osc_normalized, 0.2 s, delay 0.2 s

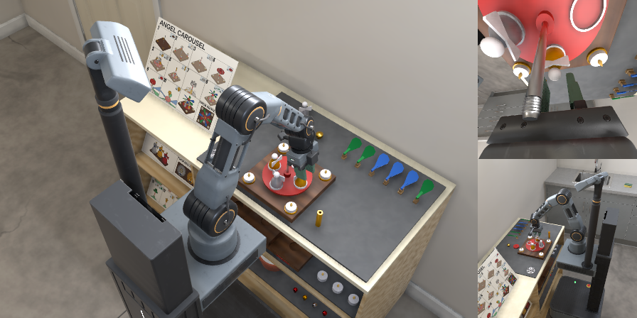R 433 -44 127, 0 -22 -98, 100 1 0, 31. Base. Camera -457 -639 1421, 46 46 -76, 69 -72 -2

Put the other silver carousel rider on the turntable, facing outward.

[0.282, 0.078, 0.163, -0.092, -0.015, 0.168, 0.33, 0.000, 0.000, 0.000]
